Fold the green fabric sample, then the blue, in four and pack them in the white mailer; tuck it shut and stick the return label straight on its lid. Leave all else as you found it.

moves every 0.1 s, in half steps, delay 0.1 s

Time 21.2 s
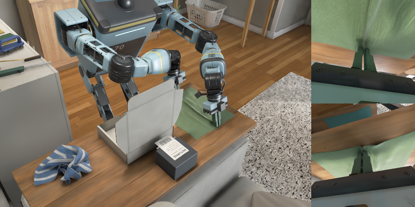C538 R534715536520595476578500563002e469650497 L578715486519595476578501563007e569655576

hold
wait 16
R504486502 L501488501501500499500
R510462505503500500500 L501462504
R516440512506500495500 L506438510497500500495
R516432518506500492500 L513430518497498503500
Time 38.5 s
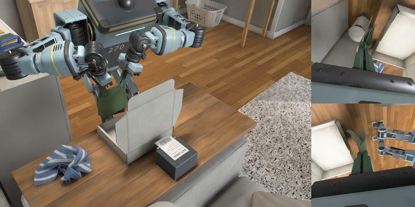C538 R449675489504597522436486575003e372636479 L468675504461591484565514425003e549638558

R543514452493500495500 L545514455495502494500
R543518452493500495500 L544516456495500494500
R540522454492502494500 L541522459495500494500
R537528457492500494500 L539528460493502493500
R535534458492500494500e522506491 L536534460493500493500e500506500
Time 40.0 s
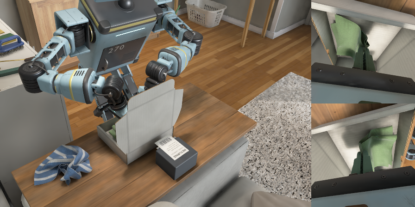C538 R476699458520598504435510576003e391646472 L494699474476592468564490424003e547649557

R526540469492500494500 L526538469491500492500
R526538469492500494500 L527538470492500494500
R526538469491500492500 L527538470491500492500
R526528472487500488500 L526528472487500488500e495504497
R524516473480500483517 L524516473483502483517
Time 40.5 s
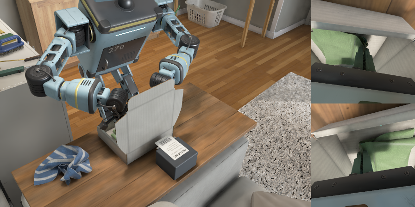C538 R483710449526596496437520575003e396651472 L502710465483590460563479426003e543653556

R520504477478500482500 L520504477478502482500
R515498481480500483500 L514500482480500483500
R510494491487500488500 L509496489487500488500
R504494496493500493500 L504494496493500493500
R501488499 L501488499
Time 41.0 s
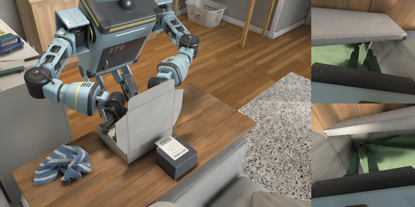C538 R487710444539590481441540570020e392653473 L506710461494584447559460430020e545652556

R499480501499500499500 L500480500497500500500
R497464503500500500503 L497462503
R497450505e497474497 L497450505
R495440507 L494444508503500500500
R494444505501500501500 L494446508
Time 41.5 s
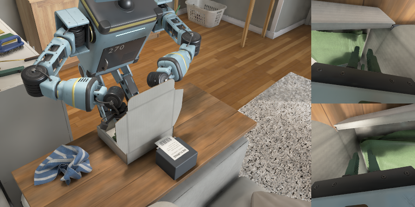C538 R487703445540590480441541569023e391649473 L506703461495584445558458430020e547648557

R496466504 L496466504
hold
hold
hold
R468468512511512506540 L508478530502500506516e533482519
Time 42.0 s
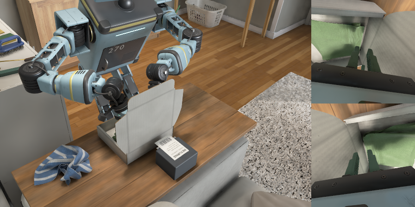C538 R486695446539590481441541569023e390646473 L505695462495584446558459430020e547644557

R435438523522526510540 L519454561505500512500
R421426522526532511540 L527442572506502513500
R417436518525534513540 L525448571508502515500
R413448508522540513540 L530452567506502513500
R408460499520546514539 L536454567503502513500
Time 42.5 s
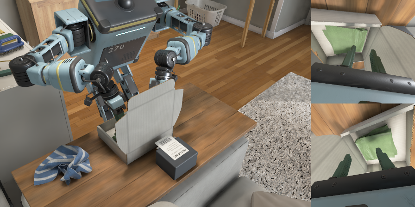C538 R470681451529595490455523587071e381640475 L510684476487585450561467428036e561639566

R403470490516552515500 L541458568502502514500e560488562
R398480481515558516500e452484521 L544462565502502514500e558490569
R395488475512560516500 L549466564499504514500e556500576
R395490472512560516500 L554470561498504515500e553506581
R397492474512560516500 L560476562498504515500
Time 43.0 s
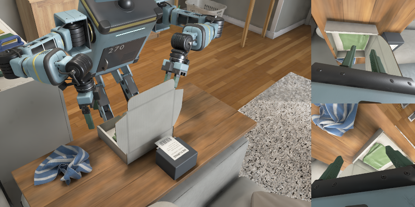C538 R441674447511599495507504600110e366636482 L522672496474583450563476426036e580637588

R397490474510562518500 L562476560496504514500
R395490475510562518500 L562478560496502514500
R398490475510560518500 L562476558495502515500
R398492475510560518500 L562476558494504514500e523508586
R406492479509556516500 L559478555495504512500
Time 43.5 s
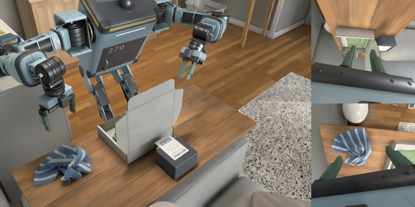C538 R412671441495600505561499579110e359636487 L540665512461576448564481426036e590641612

R441496488506534510500 L535486533
R480500496 L509498510
R499500499499500501500
R501500499
R500504494500498500460 L500500500
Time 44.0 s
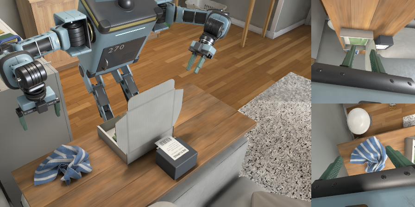C538 R402671438491599511577500564110e358636488 L546663518458573447564483425036e591642618

R502530466497486497460
R505558437495474494460
R505572424495470491460
R503572422494468490465
R504570427492470491500 L500500500499500501500
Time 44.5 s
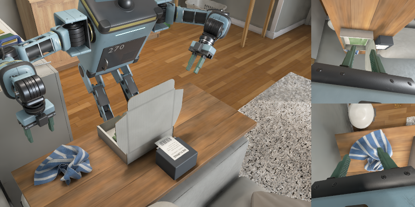C538 R402681427494600507566499575063e362637485 L546663518458573447564483425036e591642618

R503568434493472493500
R503566446495478494500e531512483
R502562460495484497500
R503556476496490498500
R501554489499494499500
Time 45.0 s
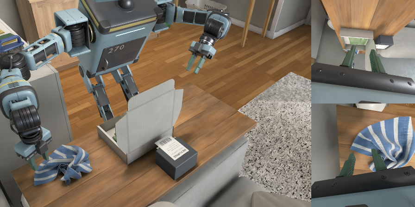C538 R403699411499600501548500588043e371642479 L546663518457573447564483425036e591642618

R499552496
R500548500 L500500500
R503530500
hold
R500500500
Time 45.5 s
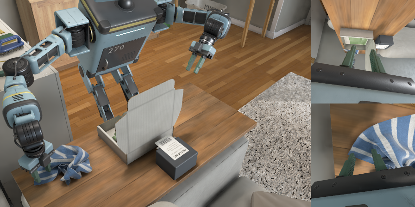C538 R403712409499600500545500589043e373646479 L546663518457573447564483425036e591642618

hold
R499502501
R499514501499500499500
R497526503
R499524501
R500514500501500499500
